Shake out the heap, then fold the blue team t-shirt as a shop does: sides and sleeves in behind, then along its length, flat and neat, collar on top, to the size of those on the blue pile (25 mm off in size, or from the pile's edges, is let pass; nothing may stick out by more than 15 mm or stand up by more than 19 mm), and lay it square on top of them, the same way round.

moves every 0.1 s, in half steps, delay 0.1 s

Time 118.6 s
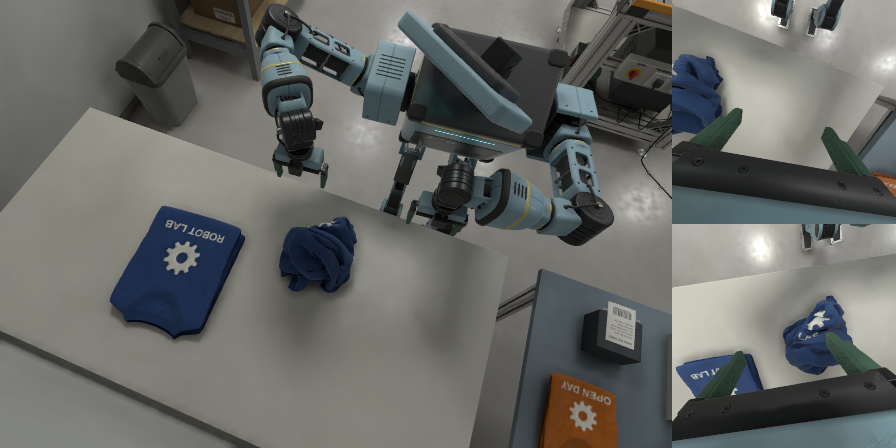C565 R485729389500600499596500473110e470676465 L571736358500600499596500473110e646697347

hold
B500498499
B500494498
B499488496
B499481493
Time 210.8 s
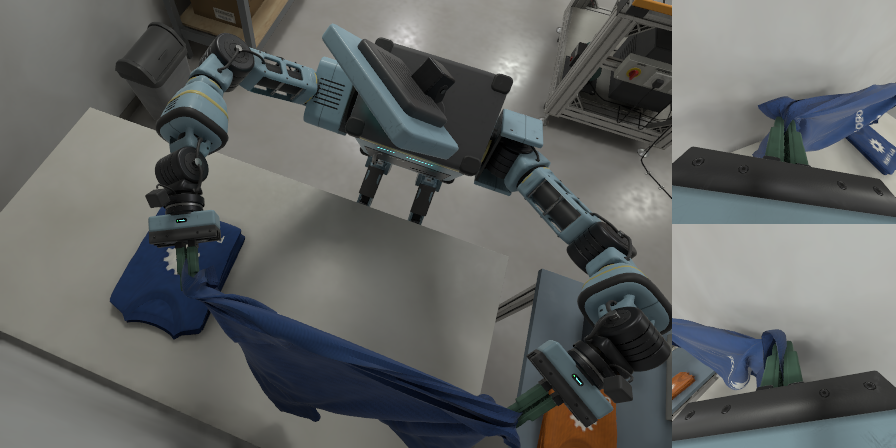C565 R444666295515521403401500484002e444665424 L572666245422538449445500584003e647692325

hold
hold
hold
hold
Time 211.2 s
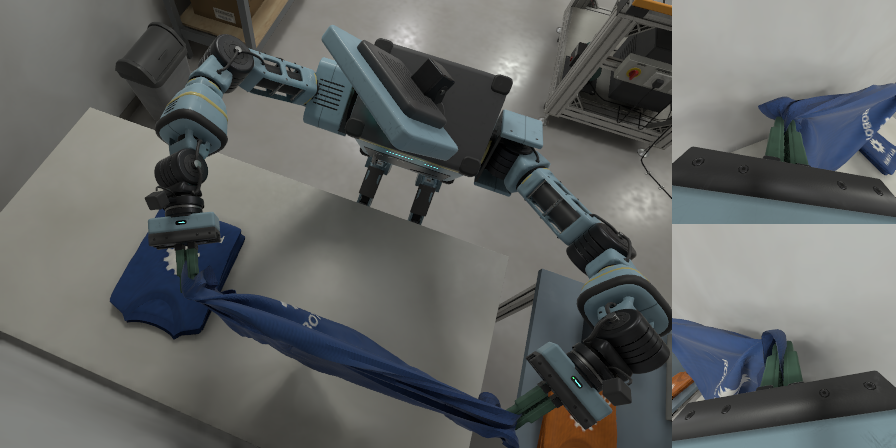C565 R444667295515521403401500484002e444665424 L572667245422538449445499584003e647692325

hold
R500500500500500500500 L500500500500500500500
hold
hold
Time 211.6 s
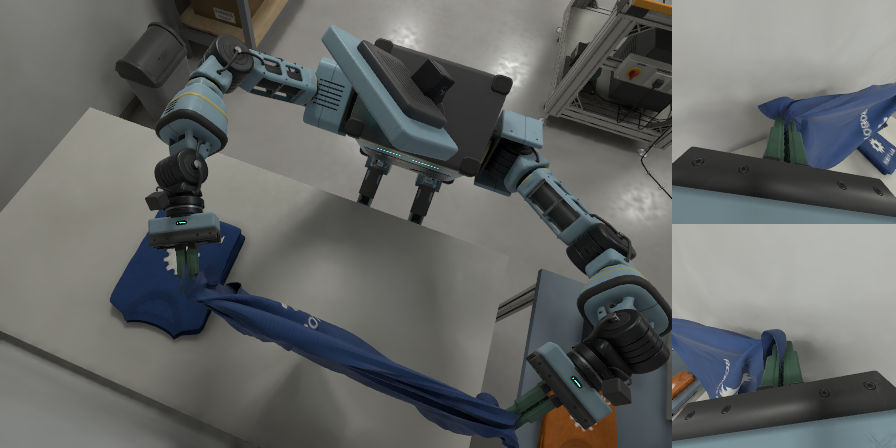C565 R444667294516521404401500484002e444665424 L571667245422538450445499584003e647692325

hold
hold
hold
hold
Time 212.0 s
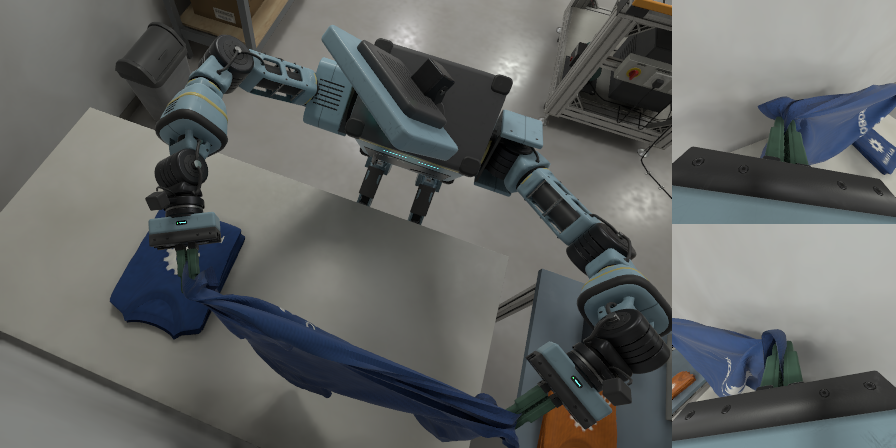C565 R444667294516521404401500484002e444665424 L571667245422538450445499584003e647692325

hold
hold
hold
hold
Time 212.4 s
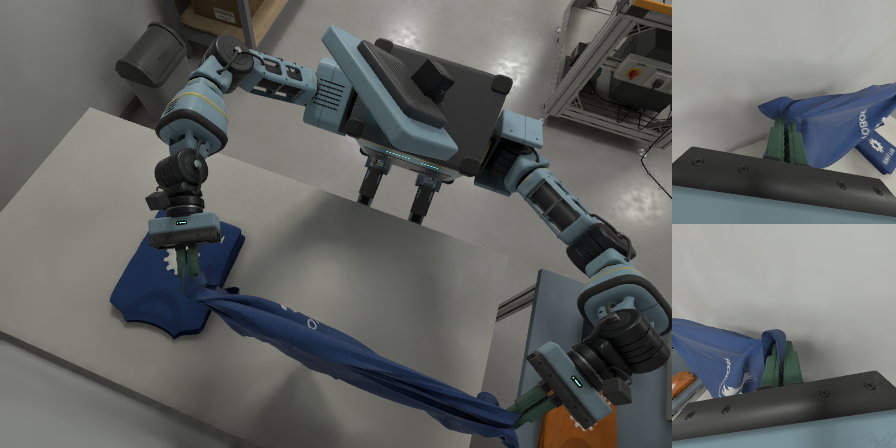C565 R444667294516521404401500484002e444665424 L571666245422538450445499584003e647692325

hold
hold
hold
hold
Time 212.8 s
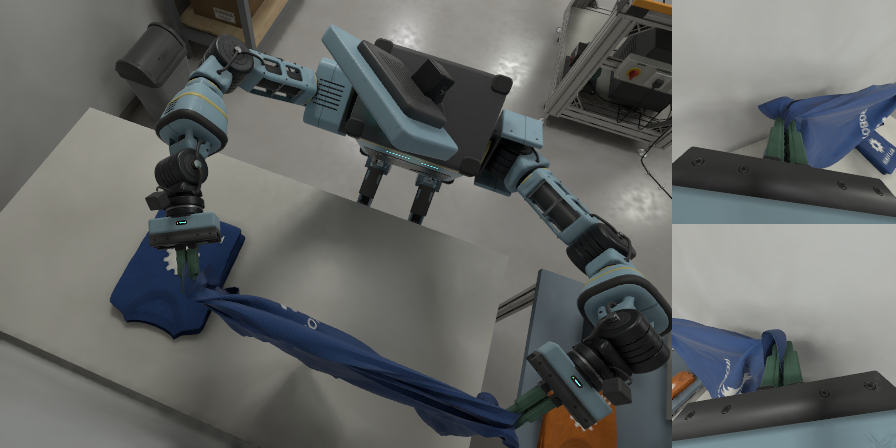C565 R444667294516521404401500484002e444665424 L571666245422538450445499584003e647692325

hold
hold
hold
hold
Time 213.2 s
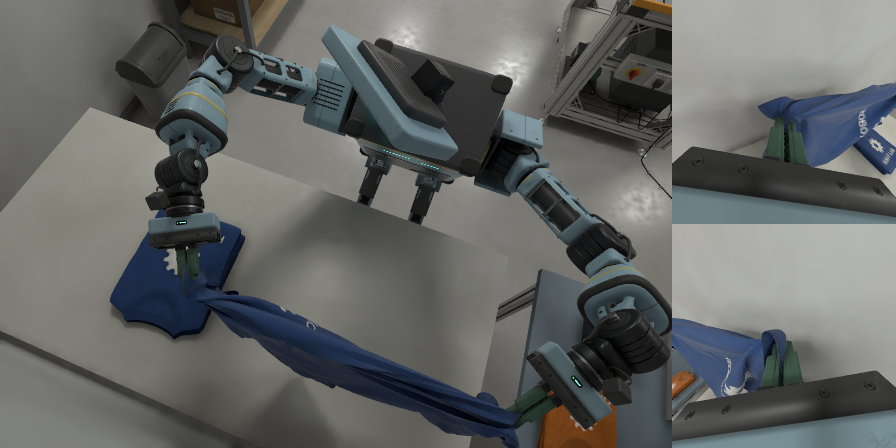C565 R444667294516521404401500484002e444665424 L571666245422538450445499584003e647692325

hold
hold
hold
hold
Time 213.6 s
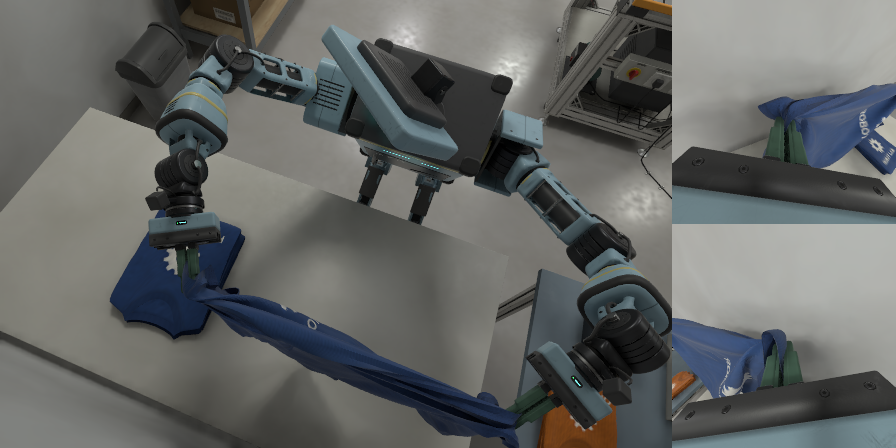C565 R444667294516521404401500484002e444665424 L571666245422538450445499584003e647692325

hold
hold
hold
hold
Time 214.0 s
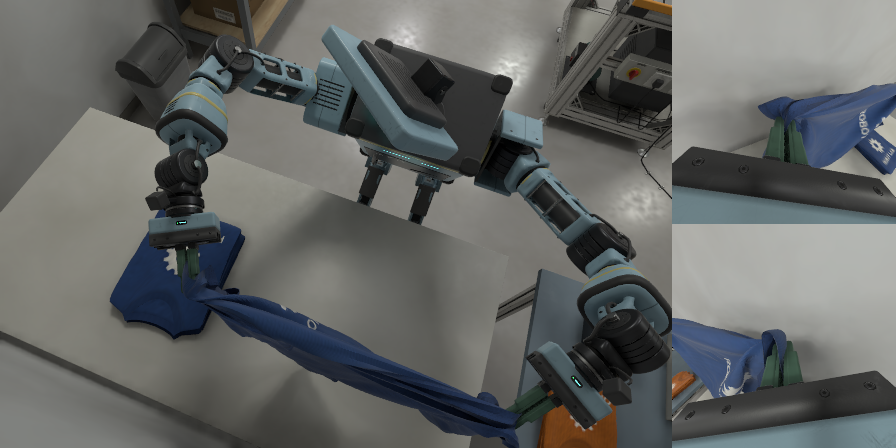C565 R444667294516521404401500484002e444665424 L571666245422538450445499584003e647692325

hold
hold
hold
hold
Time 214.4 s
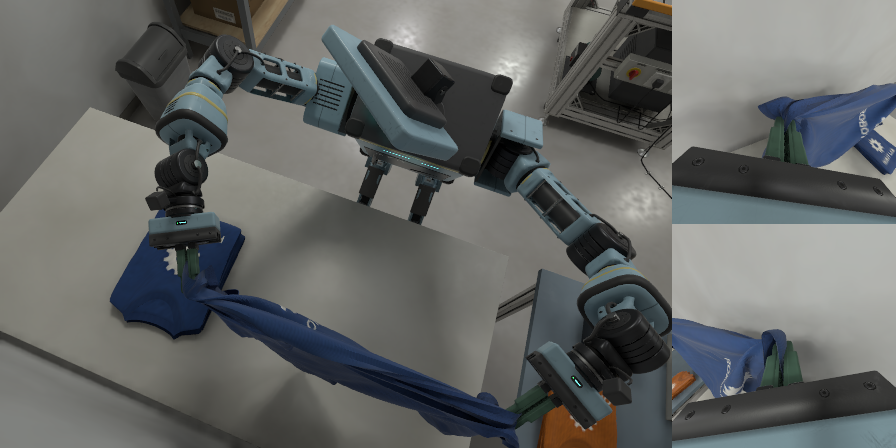C565 R444667294516521404401500484002e444665424 L571666245422538450445499584003e647692325

hold
hold
hold
hold
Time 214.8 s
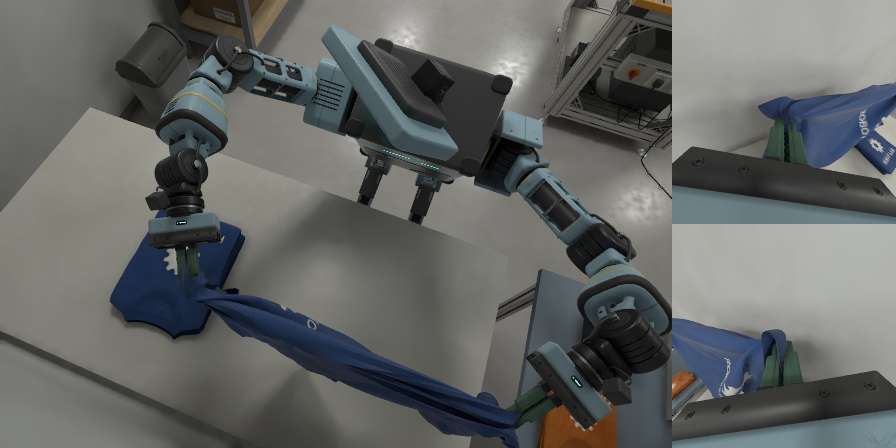C565 R444667294516521404401500484002e444665424 L571666245422538450445499584003e647692325

hold
R505528523506496501500 L510528519503504494500
R515556542514492504500 L517556542505508489500
R518566553516490504500 L522570553506508487500
R519564555516488504500 L522568553506510487500
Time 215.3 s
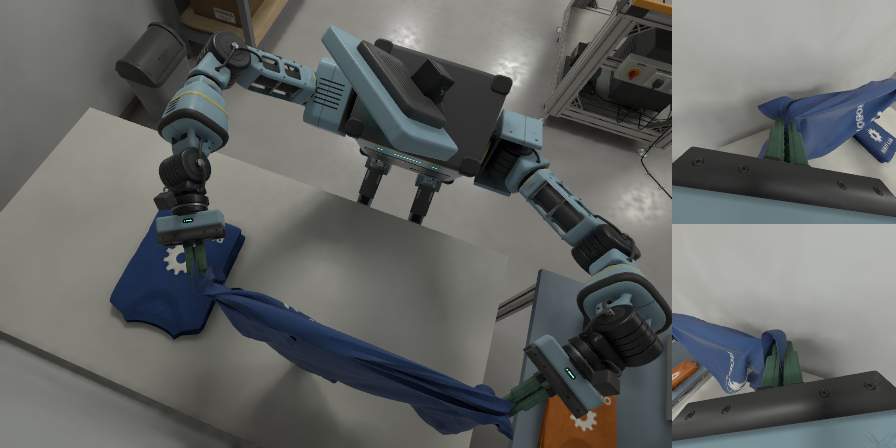C565 R446674300520527406402499479002e443665428 L573674250423543454448500586003e652694325

R520568553516488502500 L522570551508512485500
R519570555516488502500 L522572553508512485500
R523572561515486506500 L525574561506514487500
R526574570515484508500 L528576570503516488500
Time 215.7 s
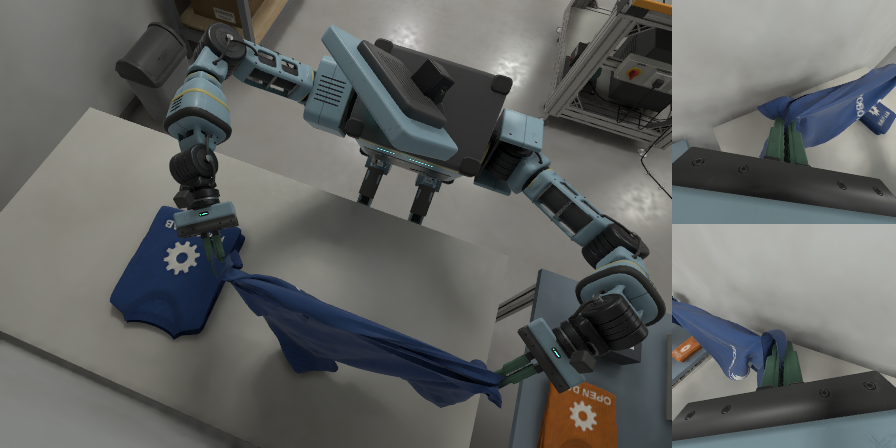C565 R451689311527537411404500471002e439668436 L578689262424553462455500589003e663701329

R527576574515482508500 L529576574503518488500
R527576574515480508500 L529576574504520486500
R529578574515480508500 L527576574504520486500e550522538
R529576574515480508500 L529578574504518486500e549518540
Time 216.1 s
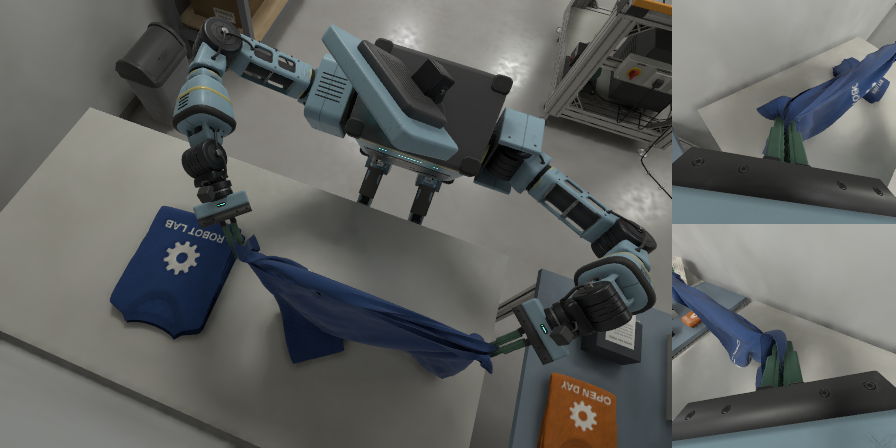C565 R457705326536548420409498458002e435672446 L584705277425561473467501594003e674708335

R529576576515480508500 L531578574504520486500e547518542
R529576576515480508500 L529578574503520488500
R529576576515480508500 L529578574503520488500
R527576576515480508500 L529578574504520486500
